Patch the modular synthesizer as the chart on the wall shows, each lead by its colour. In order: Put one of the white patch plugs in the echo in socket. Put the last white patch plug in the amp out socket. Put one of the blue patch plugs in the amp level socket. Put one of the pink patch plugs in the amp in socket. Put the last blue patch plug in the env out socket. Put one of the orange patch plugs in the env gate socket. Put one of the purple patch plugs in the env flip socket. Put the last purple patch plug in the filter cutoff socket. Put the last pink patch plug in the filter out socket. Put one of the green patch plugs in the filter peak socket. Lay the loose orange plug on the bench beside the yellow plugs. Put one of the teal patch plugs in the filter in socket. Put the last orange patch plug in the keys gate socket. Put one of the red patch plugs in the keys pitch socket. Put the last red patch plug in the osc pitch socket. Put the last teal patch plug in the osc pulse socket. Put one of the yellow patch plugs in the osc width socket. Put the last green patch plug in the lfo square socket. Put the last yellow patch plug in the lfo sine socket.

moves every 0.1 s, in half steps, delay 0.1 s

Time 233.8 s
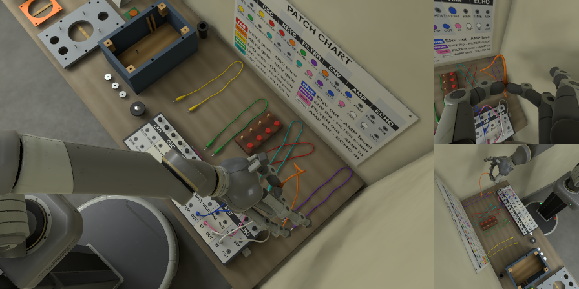C571 R527699297577563506522481404003t500484659i530595676m500510659r470594676e395596282

R487382505522532457500t500519487i500502499m500475483r500502499
R493380505520528458500m500475483
R502394506515520468500t500520485m500475483
R509416512507512480500
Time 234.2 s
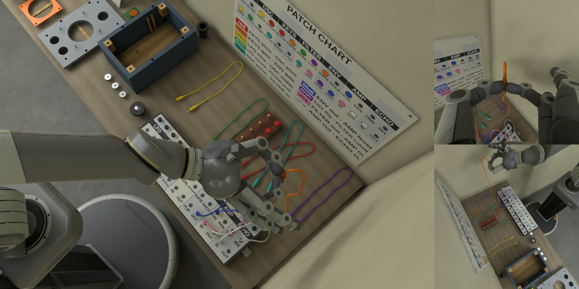C571 R525673297593536493495495400002t500484660i530596676m500509659r470596675e381594280

R516444517502510488500t500521484i500499500m500474482r500499500
R519474527500512496500
R526492533499514498500
R531498539500514500500t500519486i500498501m500478486r500498501
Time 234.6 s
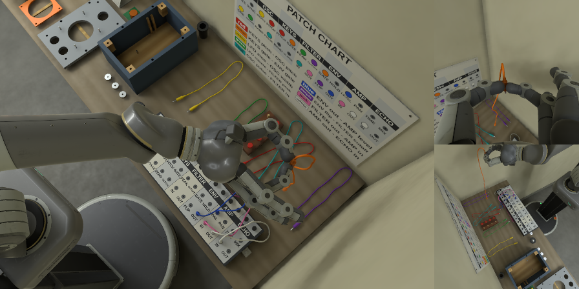C571 R527660300595527486485500401002t500484660i530595675m500509659r470595675e380594280

R535500544500514500500t500516488i500494503m500483490r500494503
R537500550500514500500t500512491m500488494
R540500553499516498500i500498501r500498501
R542500552499516498500i500502499r500502499
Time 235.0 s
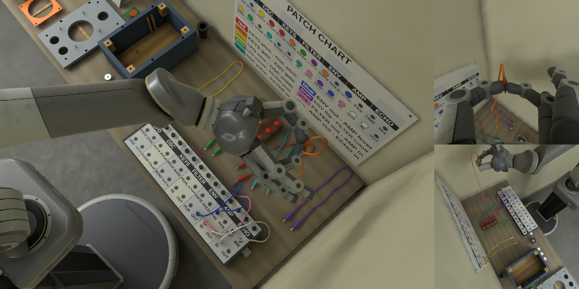C571 R535659310593527475474500403002t500484660i530591678m500509659r470591678e392596286

R542502552500514500500
R542500552500514500500
R542500552499514498500i500502499r500502499
R539500549499514498500
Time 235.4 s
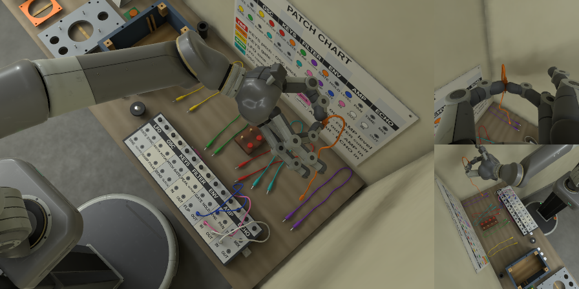C571 R544660321589527464463500407003t500484660i530593677m500510660r470592677e407601296

R537502543499514498500t500513491m500486492
R532508537499514498500t500512491m500487493
R525532531500514500500
R515562526500514500500e549546541
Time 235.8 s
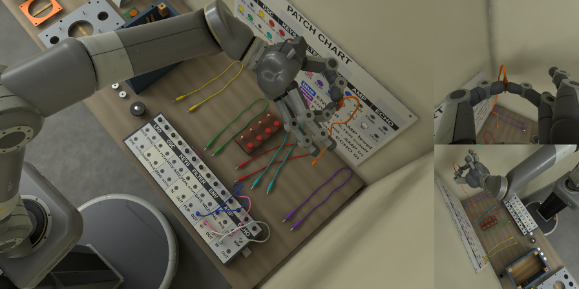C571 R552661331585527454452499412003t500484660i530594676m500510661r470594676e420610306

R493594514499514498500e539542538
R462624498501514497500e521532537
R424640481499514498500t500510494m500485490e503520533
R387644465500514500500t500511494i500501500m500481487r500501500e489510532
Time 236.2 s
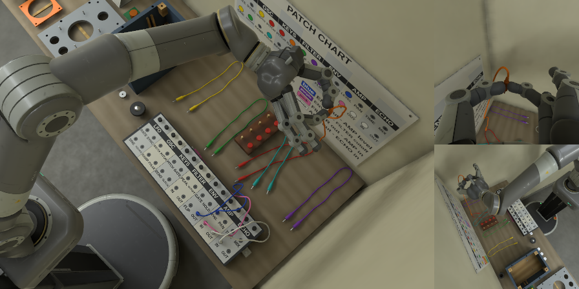C571 R551681333579527445443500418003t500486657i530594676m500511663r470594676e428619315

R366646455500512500500t500512493m500478484e485506532
R357646449500510500500t500514492m500475482e486510536
R353648445t500515491m500473479e490522545
R353648445t500517489m500470476e496534555
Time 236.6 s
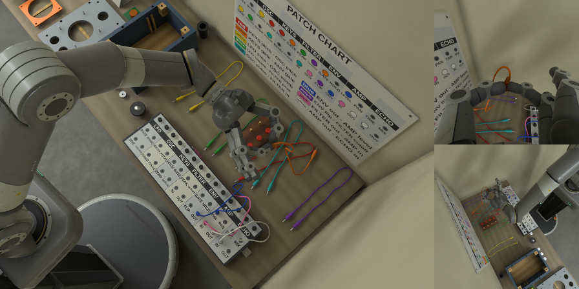C571 R523714324575526439436501423002t500486657i530595676m500512663r470595676e425621322

R356640446499504503500m500469474e500550565
R363630449e499562574
R387616459e503572572
R418602468e506578564
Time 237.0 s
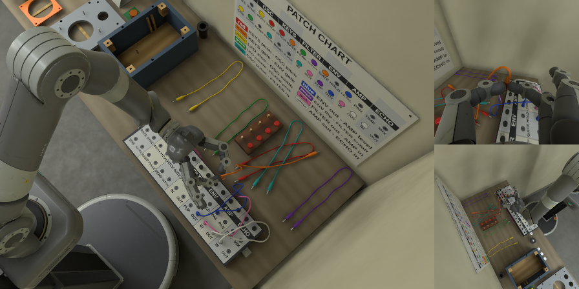C571 R491745313574526438436500423002t500486657i530595676m500512663r470595676e424631337

R451586479e510572548
R479566491e511556532
R496542500e510536515
R498520501t500517490m500468473
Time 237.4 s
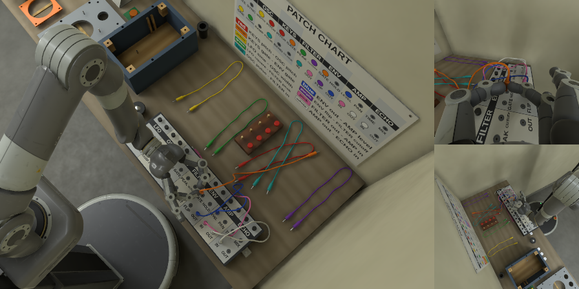C571 R479764308574526437435500424002t500486657i530595676m500512663r470595676e425647348

Rt500516491i500499500m500470474r500499500
R500500500t500512493i500496502m500474479r500496502
Rt500509496i500494502m500479484r500494502
Rt500507497i500497501m500481486r500497501
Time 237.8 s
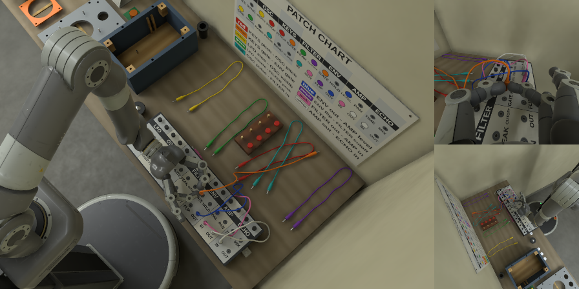C571 R479766308573526437435500424002t500486657i530594677m500512663r470593677e426649349

Ri500501500r500501500
Ri500503499m500482487r500503499
hold
Rt500511493i500502499m500485490r500502499
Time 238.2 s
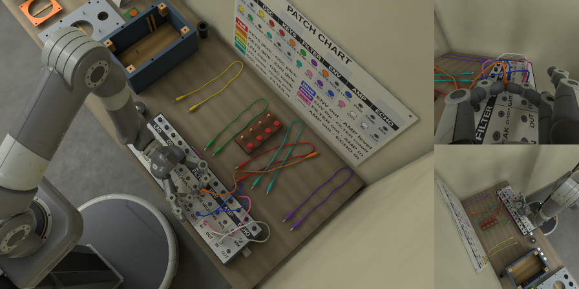C571 R479766308573527437435500424002t500484660i530592677m500509660r470592677e426649349

hold
hold
R499512503501500502500
R497524503501500504500m500487492
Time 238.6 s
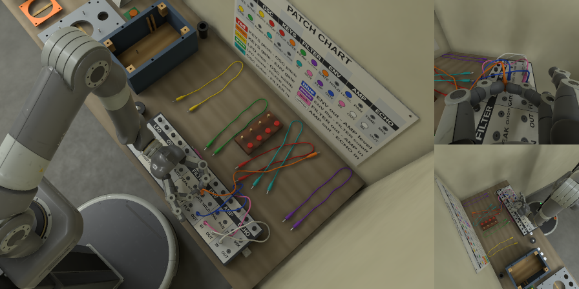C571 R479766308573527437435500424002t500483660i530594677m500509659r470594677e426649349

R499522503
R502516499501500502500
R501514497
R503512497
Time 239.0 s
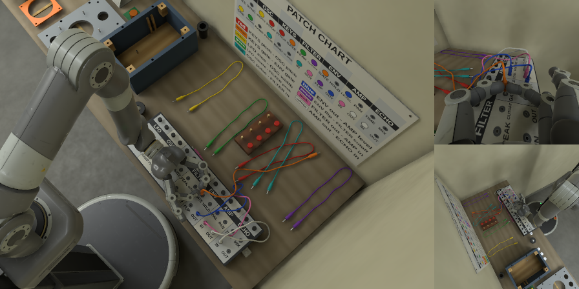C571 R479771309573528437435499424002t500483660i530594677m500509659r470594677e427652350

R502508499
R500506500t500513491m500486491
R500504500t500514490m500483490
R500506500503500501500t500516489m500481488
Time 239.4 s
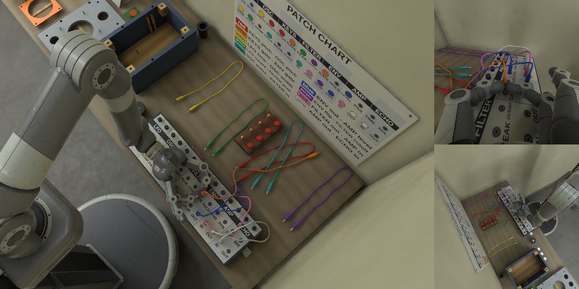C571 R479772308572529437435498424002t500483660i530594677m500509659r470596676e428654350

R498506501503500503500t500518487m500478486
R498508501t500520485m500476483
R500506500503500501500t500519487m500478485
R501506502504500500500t500517489i500501499m500480487r500499501e510498492
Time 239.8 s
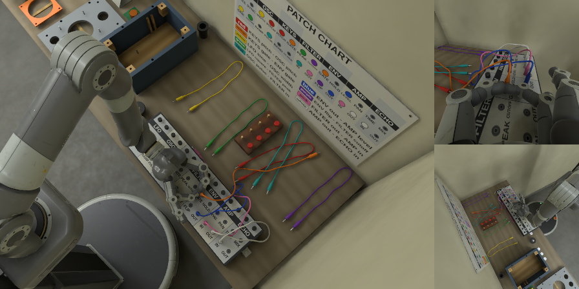C571 R479773308572531438435498424000t500487658i530594677m500504656r470596675e429654350

R500506500504500500500t500514491i500503499m500483490r500501500
R502506499t500512492i500505498m500485492r500502499
Rt500510494i500507497m500489495r500504498
Rt500508496i500508496m500492497r500506497
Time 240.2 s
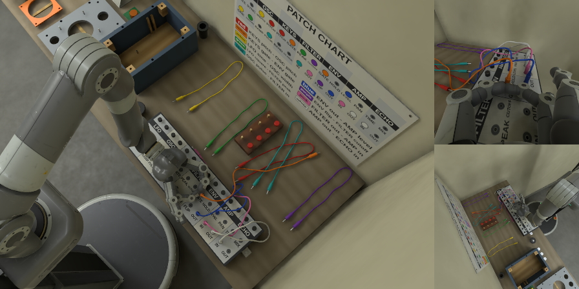C571 R479774308571533438435497424000t500487658i530596676m500504657r470598675e430653348

R500502500t500506497i500509495m500495499r500507496
Rt500504498i500509494m500498501r500508495
R500500500500500500500i500509494m500498500
R495494504t500503497i500508495m500500501r500506496
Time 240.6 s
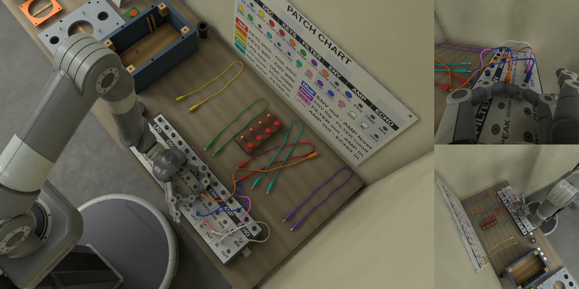C571 R479775308571533438435498424000t500486659i530607670m500505658r470607670e430653348

R487488512t500498498i500510493m500506501r500510493
R480484519t500494499i500511491m500512502r500512491
R474480521t500493500i500509492m500512502r500511492
R472470522t500495500i500506495m500508501
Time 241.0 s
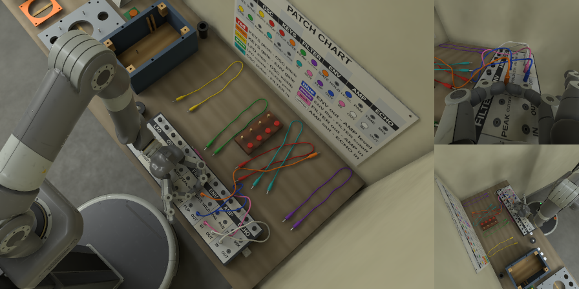C571 R477773310571533438435497424000t500485658i530617663m500508659r470616664e428651349

R473460524e476464494
R475446523r500501499e474452484
R475432523e466440479
R476434520e465442477
